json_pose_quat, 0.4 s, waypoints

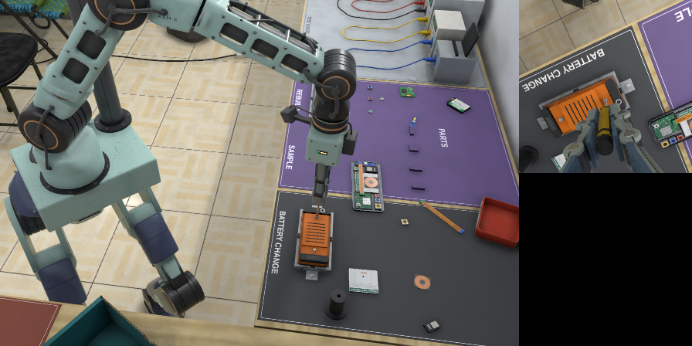R 410 384 109, 0 0 -100, -63 78 0, 13. Base. Camera 899 -98 856, -58 39 -72, 56 83 0
{"arm": {"position": [0.410, 0.384, 0.109], "rotation": [0.000, 0.332, -0.943, 0.001], "gripper": 0.013}, "base": [0.000, 0.000, 0.000]}

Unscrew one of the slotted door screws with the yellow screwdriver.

{"arm": {"position": [0.409, 0.385, 0.108], "rotation": [0.003, 0.699, -0.715, 0.001], "gripper": 0.000}}
